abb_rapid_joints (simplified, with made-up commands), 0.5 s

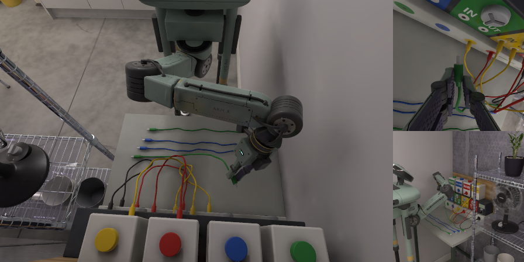R joints 29 123 -78 97 103 -108 46, 696 144 200, 26 -31 -92, 34 -86 39, 12. Torso joints 572. Base. Camera 865 54 802, -45 -4 -89, -6 100 -2
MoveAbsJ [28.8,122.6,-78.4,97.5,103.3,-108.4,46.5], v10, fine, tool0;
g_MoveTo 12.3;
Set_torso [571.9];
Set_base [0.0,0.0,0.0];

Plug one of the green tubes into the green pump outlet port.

MoveAbsJ [22.7,120.3,-90.8,87.2,99.0,-111.8,56.8], v150, fine, tool0;
g_MoveTo 0.1;
Set_torso [572.7];
Set_base [0.2,0.0,0.0];
